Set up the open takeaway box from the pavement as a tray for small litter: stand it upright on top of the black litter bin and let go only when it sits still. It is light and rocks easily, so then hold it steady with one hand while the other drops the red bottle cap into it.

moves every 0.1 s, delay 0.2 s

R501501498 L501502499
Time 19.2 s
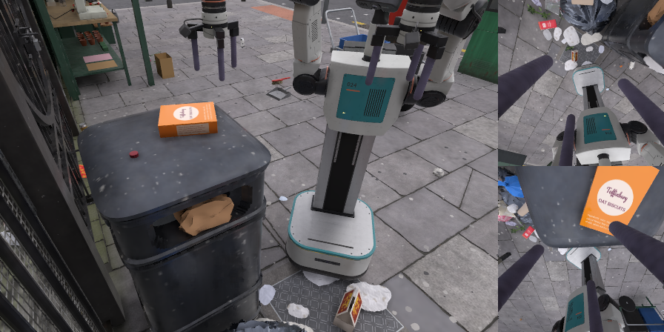C537 R478582474500600500403500525116e550532540 L590572423500600500403500526116e654544488

hold
R502502498
R503505497501499499500
R505507495502499499500e490502501
R506510493503498498500e488502502
R508512493503497498500e487502502
R510514492503497498500e487502502
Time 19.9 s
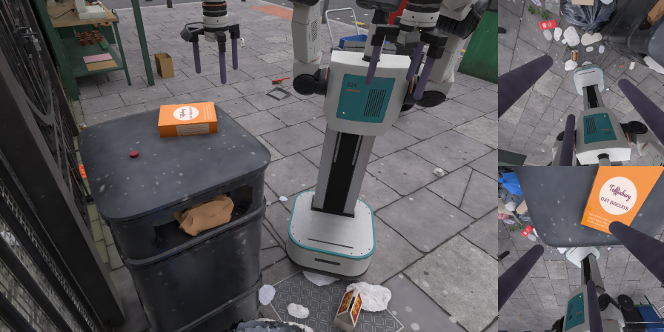C537 R480584473501600502403501524116e549533540 L590572423500600500403500526116e654544489

R512516491503497497500e485503502
R513517490503496497500e484503501
R515518489504496497500e483504501
R517519489504496497500e481505502
R518519489504494497500e481505502
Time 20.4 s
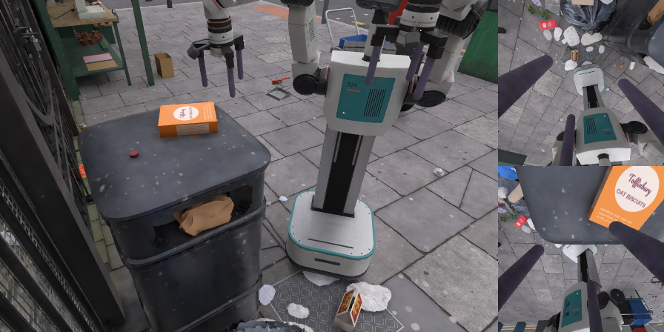C537 R485592469506599508402505518116e545534540 L590572423500600500403500526116e654544489

R520518489504494497500e481505502
R521517489504494497500e480506502
R522516489503493498500e479506503
R523515490503493498500e479507504
R525513490502492498500e479508504
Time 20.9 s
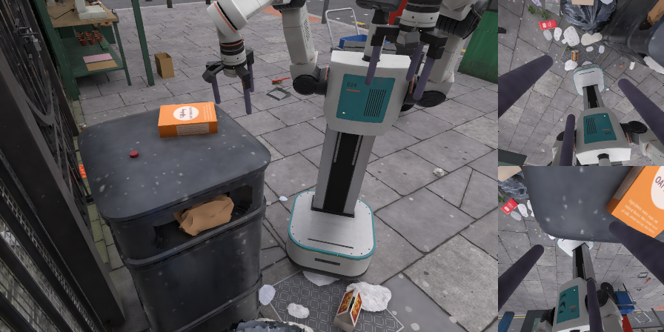C537 R496602464510598517401509507116e537536539 L590572423500600500403500526116e654544489

R525511490501492498500e479508505
R524508491501493499500e478508505
R524506491500493500500e478508505
R524504491499492500500e479509506
R523502492499492500500e479509506
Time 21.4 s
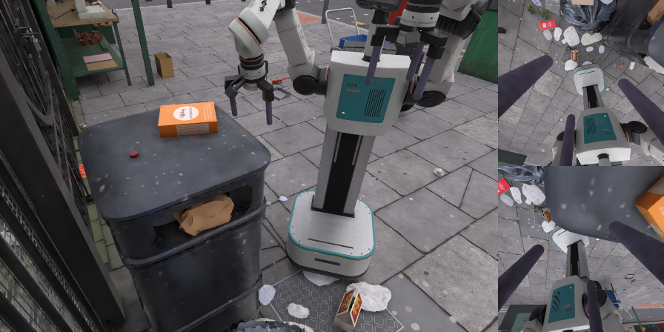C537 R509608460509597522401511493116e528540540 L590572423500600500403500526116e654544489

R522500493498493500500e479509506
R521498493497494500500e480510508
R519496494496494500500e481510508
R518494494496494501500e481510508
R517494495496495501500e482509508
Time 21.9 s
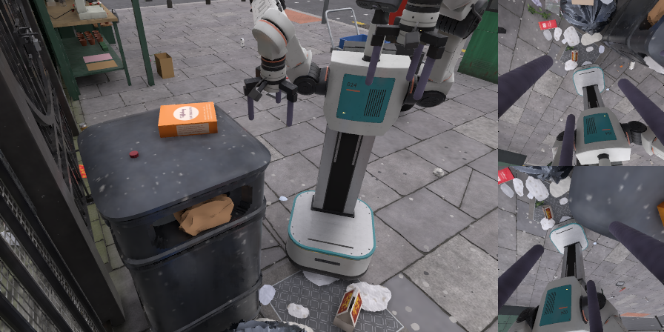C537 R521608456505598518403509479116e519544541 L590572423500600500403500526116e654544489

R515493496495495501500e483509508
R513492496495496501500e483510509
R512492496495497501500e485509508
R510492496496497500500e486508508
R509491497496497500500e486508508
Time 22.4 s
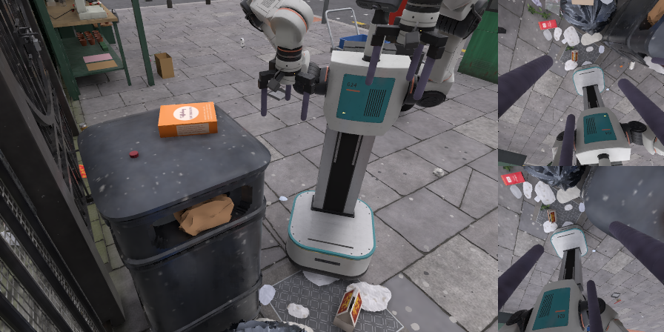C537 R529603455502600509405504469116e513548543 L590572423500600500403500526116e654544489

R507493498496498501500e487508508
R506494498497498501500e489507508
R505495498497499500500e490507507
R505496498498499500500e491506507
R503498498
